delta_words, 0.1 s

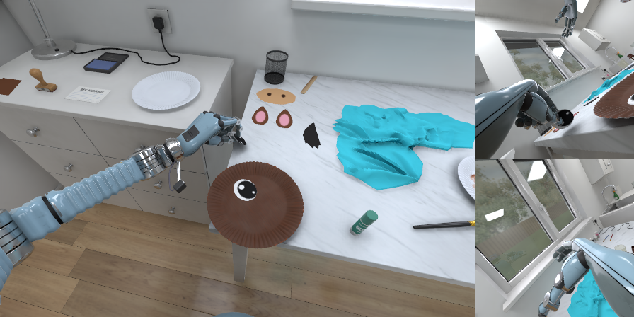R 306 49 354, -38 30 87, 91 -3 41, 108, tips 16 23 126, 25 155 127, 7 155 127, -11 156 122, -28 156 103. L -6 433 445, 60 71 38, -60 71 -38, 0, tips 17 -76 127, 19 -91 126, 7 -70 79, -9 -62 67, -20 -61 57. Camera 478, 0 77 64, 100 0 0

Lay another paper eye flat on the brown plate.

R right 0 L right 2 up 8 away 2 tipaway 0t499494498i500503499m500501497r500500496l500500497
